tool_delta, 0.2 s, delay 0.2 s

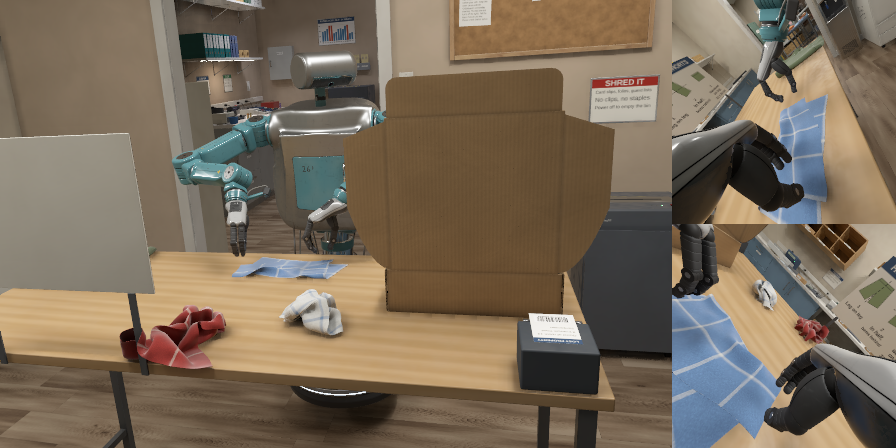R -298 479 1519, 0 100 -7, -2 -7 -100, 32, tips 15 23 124, 21 70 126, 4 70 125. L -70 478 1500, -6 100 -2, 95 6 30, 32, tips 15 -23 124, 21 -70 125, 4 -71 125. Base. Camera 536, -2 27 96, 100 7 0

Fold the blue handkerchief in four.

R500498531499500501501t500500500i500500500m500500500 L501502531499500501499t500500500i500500500m500500500 B500500500
